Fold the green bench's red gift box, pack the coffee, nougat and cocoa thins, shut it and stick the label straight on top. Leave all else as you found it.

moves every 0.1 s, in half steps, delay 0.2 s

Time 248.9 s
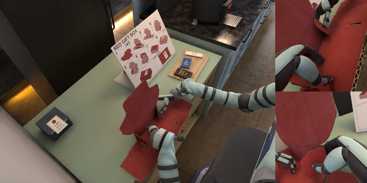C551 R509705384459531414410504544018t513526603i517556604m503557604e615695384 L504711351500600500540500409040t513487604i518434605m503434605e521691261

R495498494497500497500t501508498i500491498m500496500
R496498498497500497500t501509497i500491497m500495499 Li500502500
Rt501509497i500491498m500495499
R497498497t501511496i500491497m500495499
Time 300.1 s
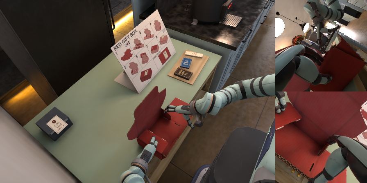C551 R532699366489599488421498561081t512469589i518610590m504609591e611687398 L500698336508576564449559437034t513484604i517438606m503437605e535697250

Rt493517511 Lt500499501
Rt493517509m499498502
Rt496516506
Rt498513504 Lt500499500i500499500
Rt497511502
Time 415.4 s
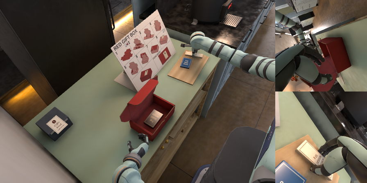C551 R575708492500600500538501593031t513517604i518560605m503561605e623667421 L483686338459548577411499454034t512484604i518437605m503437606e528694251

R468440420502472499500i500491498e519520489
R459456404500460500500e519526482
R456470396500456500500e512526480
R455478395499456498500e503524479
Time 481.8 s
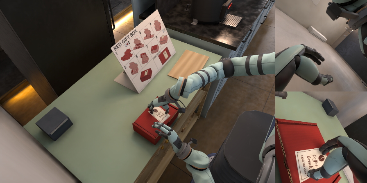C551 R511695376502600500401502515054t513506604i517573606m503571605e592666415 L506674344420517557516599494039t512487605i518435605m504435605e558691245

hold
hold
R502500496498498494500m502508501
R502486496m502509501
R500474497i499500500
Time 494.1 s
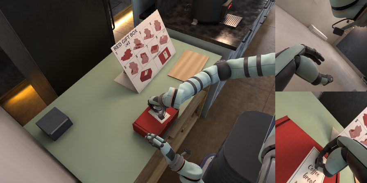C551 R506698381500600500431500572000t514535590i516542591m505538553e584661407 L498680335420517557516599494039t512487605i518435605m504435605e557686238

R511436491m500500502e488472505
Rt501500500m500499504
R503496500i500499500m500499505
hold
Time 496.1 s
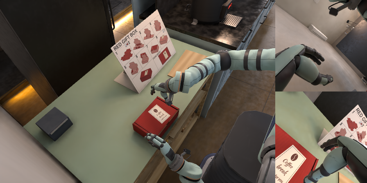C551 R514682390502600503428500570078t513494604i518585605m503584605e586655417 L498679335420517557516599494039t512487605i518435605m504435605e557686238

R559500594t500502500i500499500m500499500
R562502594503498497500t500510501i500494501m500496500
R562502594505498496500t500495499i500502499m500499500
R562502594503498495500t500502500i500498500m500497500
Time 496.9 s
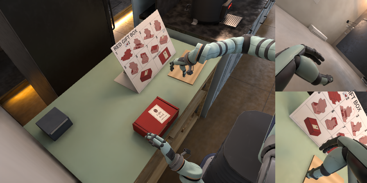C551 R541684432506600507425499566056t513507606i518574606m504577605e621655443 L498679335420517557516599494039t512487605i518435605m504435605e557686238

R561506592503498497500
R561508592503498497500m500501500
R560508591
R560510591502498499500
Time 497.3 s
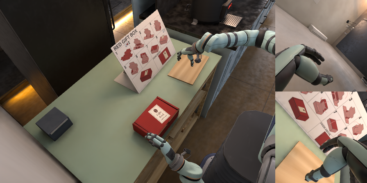C551 R552686451507599509424499565069t513499605i518580605m504580605e639651448 L499679335420517557516599494039t512487605i518435605m504435605e557686238

R560512591503496497500
R558514589
R558516589504498499500
R558520589506496498500
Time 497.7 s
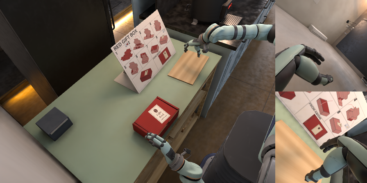C551 R567689474509599511422500563070t513498605i518580605m504580605e654647449 L499679336420517557516599494039t512487605i518435605m504435605e557686238

R556526586505496496500
R551542577506496495500
R544552565507496496500
R525534536506496498500
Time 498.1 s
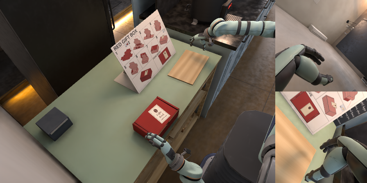C551 R578694491510599513421500561070t513498605i518580605m504580605e662644448 L499679336420517557516599494039t512487605i518435605m504435605e557686238

R509510508
hold
R499496496
R497500497
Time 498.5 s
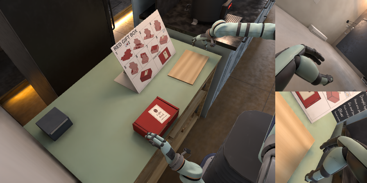C551 R584702501512598517419500559070t513498605i518580605m504580605e663646447 L499679336420517557516599494039t512487605i518435605m504435605e557686238

R497520497
R498538494
R496540493499502498500
R496532493
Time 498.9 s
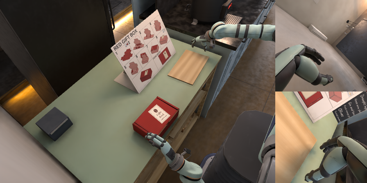C551 R584705501512598517419500559070t513498605i518580605m504580605e662648447 L499679336420517557516599494039t512487605i518435605m504435605e557686238

R497516490
R493504482
R483498467
R472498450
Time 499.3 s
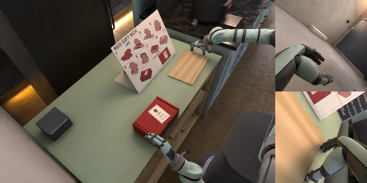C551 R583711499513598516420500560070t512498605i517580605m504580605e661652446 L499679336420517557516599494039t512487605i518435605m504435605e557686238

R468498443500502500500
R467498442
R467498442500502500500
R467498442500502500500i501500501
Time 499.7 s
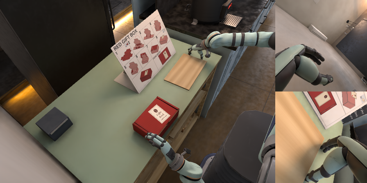C551 R578712490512598516420500560070t512498605i517581605m504580605e660654445 L499679336420517557516599494039t512487605i518435605m504435605e557686238

R468498443
R469498447500502500500
R477498459
R484494474t501505501i501497501m500498500
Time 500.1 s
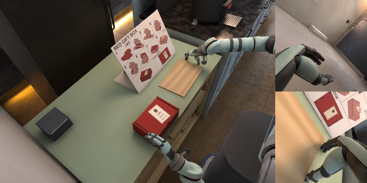C551 R570712478513598517421500561071t512498605i517582606m504580605e656659444 L499679336420517557516599494039t512487605i518435605m504435605e557686238

R499474496t501510501i500494501m500497500
R510448512t501513501i500492501m500495500
R510418512m500497500
R507402505t499492499i500504499m500503500e504446523
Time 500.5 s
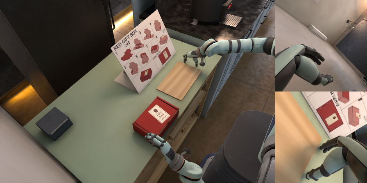C551 R567708473513598517422500562062t513504606i518578607m504578605e654660444 L498679336420517557516599494039t512487605i518435605m504435605e557686238

R504432502
R500474500
R500492500
hold
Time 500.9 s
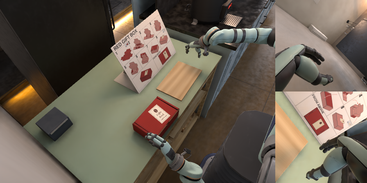C551 R568693474512598517421500562066t512501605i518579606m504580605e656651448 L499679335420517557516599494039t512487605i518435605m504435605e557686238

R505494496 L503494497t500502500i499497500m500498500
R516478479 L511480494t500508500i499492500m500492500
R528460461 L519466492t500513500i500487500m500487500
R533452455 L525460490t501513500i500487500m500487500
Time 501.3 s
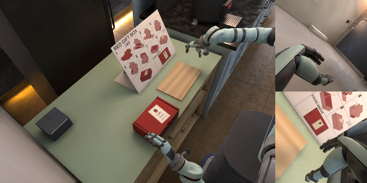C551 R569692474513598516421500562069t512498605i518580606m504580605e656650448 L499679335420517557516598494041t512488605i518434605m504434605e557686238

R531452453 L524460488i500492500
R531452453499500498500 L521462491
R530456457 L521464493e502492490
R520472473 L513476494
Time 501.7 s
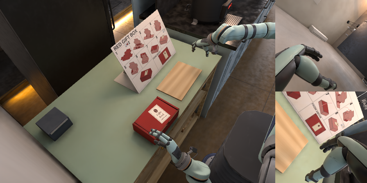C551 R576682464512598517421499562070t512498605i518580606m504580605e662644448 L504671333420517557516598494068t513501605i518420605m504420605e559685235

hold
hold
hold
hold
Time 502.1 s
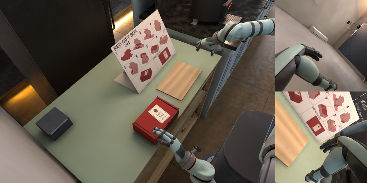C551 R579678460513598517421500562070t512498605i518580606m504580605e666639449 L506667333420517557516598494070t513502605i518420605m504420605e560684233

hold
R502494496 L502498496
hold
L500498497
hold
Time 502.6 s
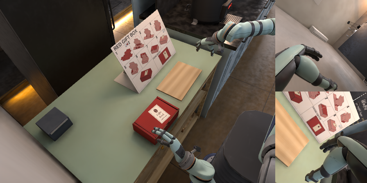C551 R579678460513598516421500562070t512498605i518580606m504580605e665638449 L506667333420517557516599494070t513502605i518420605m504420605e560683233

hold
hold
hold
hold
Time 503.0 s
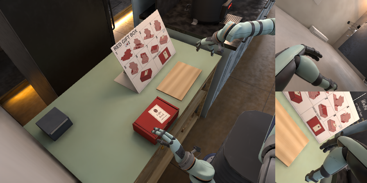C551 R579678459513598516421500562070t512498605i518580606m504580605e665638449 L506667332420517557516599494070t513502605i518420605m504420605e560683233

hold
hold
hold
hold
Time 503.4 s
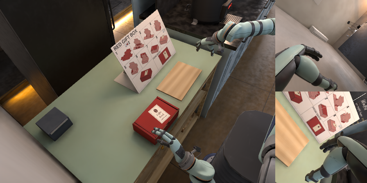C551 R579678459513598516421500562070t512498605i518580606m504580605e665638449 L506667332420517557516599494070t513502605i518420605m504420605e560683233

done
